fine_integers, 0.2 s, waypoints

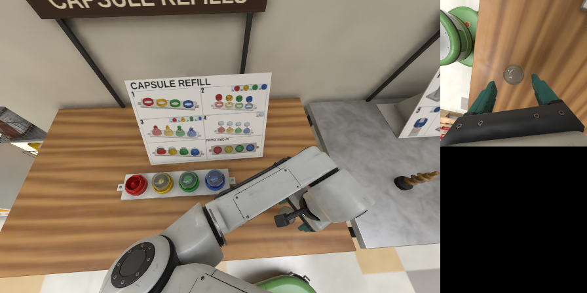R 514 -46 67, 0 0 -100, 96 29 0, 74. Base. Head -15 62. Camera 504 178 608, 45 -12 -88, -26 -97 0
51359,-4644,6680,-18679,-25234,19,7374,0,0,0,-2622,10812

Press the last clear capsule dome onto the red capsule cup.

51372,-4637,4451,-18750,-25216,59,7374,-38,0,1,-2615,10789
